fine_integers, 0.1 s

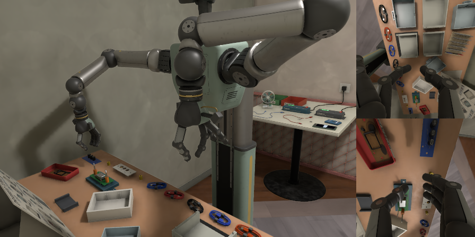R 457 -437 141, -10 -2 -99, -95 -29 10, 31, tips 0 -25 145, 23 23 146, 0 24 147, -23 23 146. L 414 322 346, 1 1 -100, 100 0 1, 18, tips 0 18 145, 23 -103 129, 0 -17 147, -23 -103 129. Base. Camera 814 805 645, -57 -76 -30, -79 61 -5
45678,-43705,14148,24635,-18184,-976,3099,0,-2500,14502,2303,2309,14614,0,2369,14688,-2303,2348,14638,41402,32230,34575,22162,22203,199,1792,0,1848,14456,2303,-10288,12870,0,-1714,14679,-2303,-10288,12871,0,0,0

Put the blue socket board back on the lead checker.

44244,-49074,14151,24125,-18972,-871,3152,0,-2465,14455,2303,2321,14608,0,2387,14693,-2303,2314,14658,41428,32254,34553,22161,22202,203,1830,0,1852,14449,2303,-10250,12829,0,-1776,14641,-2303,-10249,12829,-4,6,2
